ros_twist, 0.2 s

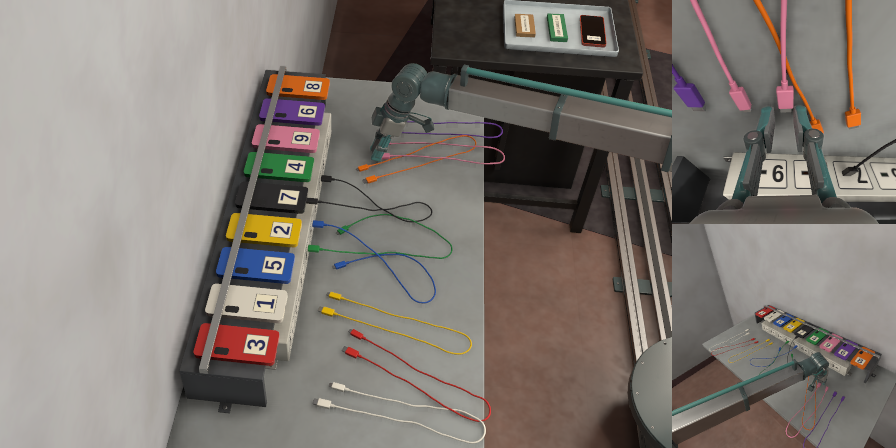R 971 -272 21, 30 4 -95, -14 99 0, 21. Base. Camera 903 1226 1434, 8 -66 -75, -99 -11 0

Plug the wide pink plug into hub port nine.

twist: {linear: {x: -0.055, y: -0.002, z: -0.001}, angular: {x: 0.00, y: 0.00, z: 0.00}}
gripper: {position: 0.021}
cmd_vel: {linear: {x: 0.000, y: 0.000}, angular: {z: 0.00}}
